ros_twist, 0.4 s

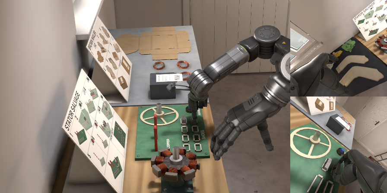R 561 -431 38, 0 0 -100, -4 -100 0, 18, tips 14 24 124, 15 70 125, 6 45 63, -10 43 56, -22 42 51. L 527 282 360, -1 0 -100, -100 0 1, 96, tips 15 12 123, 21 -106 124, 4 -106 125, -13 -107 122, -28 -104 102. Base. Camera 723 1145 939, 1 -89 -45, -100 1 -5

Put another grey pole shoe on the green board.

right_twist: {linear: {x: 0.000, y: 0.000, z: -0.008}, angular: {x: 0.00, y: 0.00, z: 0.00}}
right_gripper: {position: 0.003}
right_thumb: {thumb_x: -0.005, thumb_y: -0.021, thumb_z: 0.005}
right_index: {index_x: -0.004, index_y: 0.020, index_z: 0.005}
right_middle: {middle_x: 0.000, middle_y: 0.000, middle_z: 0.000}
right_ring: {ring_x: 0.000, ring_y: 0.000, ring_z: 0.000}
right_little: {little_x: 0.000, little_y: 0.000, little_z: 0.000}
left_twist: {linear: {x: 0.000, y: 0.000, z: 0.000}, angular: {x: 0.00, y: 0.00, z: 0.00}}
left_gripper: {position: 0.096}
left_thumb: {thumb_x: 0.000, thumb_y: 0.000, thumb_z: 0.000}
left_index: {index_x: 0.000, index_y: 0.000, index_z: 0.000}
left_middle: {middle_x: 0.000, middle_y: 0.000, middle_z: 0.000}
left_ring: {ring_x: 0.000, ring_y: 0.000, ring_z: 0.000}
left_little: {little_x: 0.000, little_y: 0.000, little_z: 0.000}
cmd_vel: {linear: {x: 0.000, y: 0.000}, angular: {z: 0.000}}
